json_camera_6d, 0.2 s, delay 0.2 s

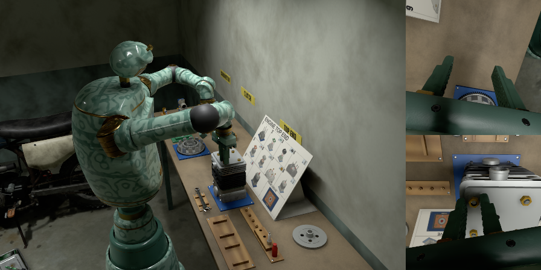R 87 99 1500, 5 89 45, -49 -37 79, 20. L 39 -22 1758, 12 96 26, -96 18 -20, 56. Base. Camera 976, -6 -89 -45
{"right": {"position": [0.087, 0.099, 1.500], "rotation": [-0.871, 0.263, -0.414, -0.488, -0.373, 0.789], "gripper": 0.020}, "left": {"position": [0.039, -0.022, 1.758], "rotation": [0.238, 0.226, -0.945, -0.963, 0.179, -0.200], "gripper": 0.056}, "base": [0.000, 0.000, 0.000]}

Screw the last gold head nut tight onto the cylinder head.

{"right": {"position": [0.087, 0.100, 1.500], "rotation": [-0.982, 0.130, -0.137, -0.181, -0.439, 0.880], "gripper": 0.000}, "left": {"position": [0.039, -0.022, 1.758], "rotation": [0.238, 0.227, -0.944, -0.963, 0.179, -0.200], "gripper": 0.056}, "base": [0.000, 0.000, 0.000]}
